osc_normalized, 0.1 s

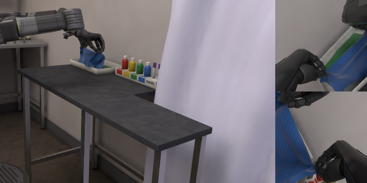R 682 -108 123, 39 -39 -84, 92 24 32, 0, tips 14 38 123, 21 50 125, 5 48 123, -12 47 122, -28 49 109. L 683 70 124, 14 3 -99, -96 24 -13, 0, tips 17 -47 125, 21 -61 125, 3 -52 127, -13 -49 122, -27 -51 109. Base. Camera -440 -1618 445, 66 69 -28, 73 -68 7

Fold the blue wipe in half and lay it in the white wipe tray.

[0.022, -0.004, -0.021, -0.004, 0.008, -0.001, 1.00, 0.000, 0.000, 0.000, 0.000, 0.000, 0.000, 0.000, 0.000, 0.000, 0.000, 0.000, 0.000, 0.000, 0.000, 0.000, 0.028, -0.002, -0.023, -0.004, 0.007, 0.000, 1.00, 0.000, 0.000, 0.000, 0.000, 0.000, 0.000, 0.000, 0.000, 0.000, 0.000, 0.000, 0.000, 0.000, 0.000, 0.000, 0.000, 0.000, 0.000]
